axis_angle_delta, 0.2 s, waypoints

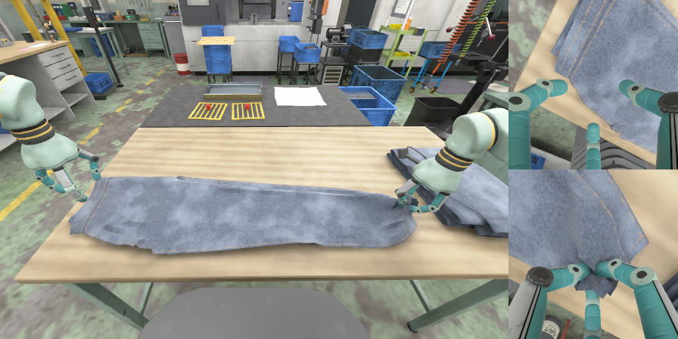R 471 -426 71, 0 16 -99, 1 -99 -16, 7, tips 0 -12 144, 10 4 143, -11 5 143. L 471 450 140, 0 0 -100, 92 -38 0, 70, tips 0 43 147, 37 -21 147, -37 -21 147. Base. Head 0 41. Camera 109 0 518, 75 0 -66, 0 -100 0

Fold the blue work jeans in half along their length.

right position: 0.0 0.2 0.4; rotation: 0.45 0.89 0.09 0.1; gripper: 0.9; thumb: 0.0 1.8 -1.1; index: -2.3 -1.1 -1.6; middle: 2.5 -1.3 -1.8
left position: 0.0 0.0 0.0; gripper: 7.0; thumb: 0.0 -0.1 -0.1; index: 0.0 0.0 0.0; middle: 0.0 0.0 0.0
base: 0.0 0.0 0.0
